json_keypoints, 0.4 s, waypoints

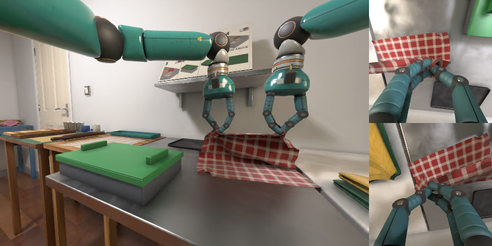R 580 -66 122, 0 5 -100, 12 99 5, 0, tips 0 -6 145, 12 5 147, -12 -1 146. L 554 89 120, 0 -5 -100, -1 100 -5, 0, tips 0 7 146, 12 -5 147, -12 -5 148. Base. Head 24 4. Camera 177 37 159, 91 40 -7, 40 -92 0
{"right": {"points": [579.7, -72.3, 242.3, 578.7, -76.3, 121.9, 581.2, -56.5, 122.9], "thumb": [0.0, -6.3, 145.1], "index": [11.5, 4.9, 147.4], "middle": [-11.5, -1.2, 146.0]}, "left": {"points": [554.5, 94.6, 239.8, 553.9, 98.7, 119.4, 554.1, 78.7, 120.4], "thumb": [0.0, 7.1, 145.9], "index": [11.5, -4.9, 147.3], "middle": [-11.5, -4.6, 147.6]}, "base": [0.0, 0.0, 0.000], "head": [0.415, 0.069]}

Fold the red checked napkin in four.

{"right": {"points": [612.4, -70.1, 251.2, 611.7, -74.4, 130.8, 614.2, -54.5, 131.8], "thumb": [0.0, 3.2, 140.7], "index": [11.5, -4.7, 143.1], "middle": [-11.5, -7.2, 143.1]}, "left": {"points": [587.7, 98.1, 247.0, 586.9, 102.1, 126.7, 587.2, 82.1, 127.7], "thumb": [0.0, -4.5, 140.6], "index": [11.5, 5.1, 143.0], "middle": [-11.5, 6.1, 143.1]}, "base": [0.1, 0.1, 0.000]}
